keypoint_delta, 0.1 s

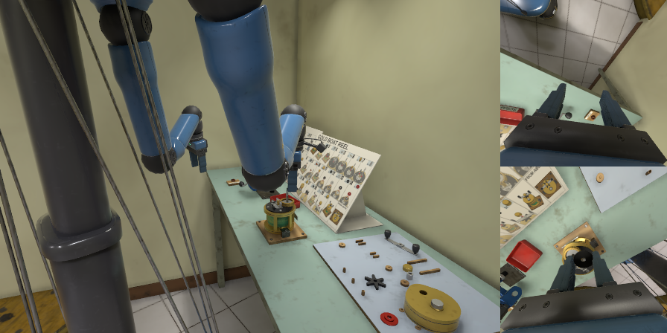R 128 348 903, 0 100 0, -14 0 -99, 34. L -227 364 1198, 2 99 14, -59 -10 80, 64. Base. Camera 527, -1 30 96, 100 3 0

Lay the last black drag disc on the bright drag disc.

R491495525496501495503501504 L500500500 B500500500
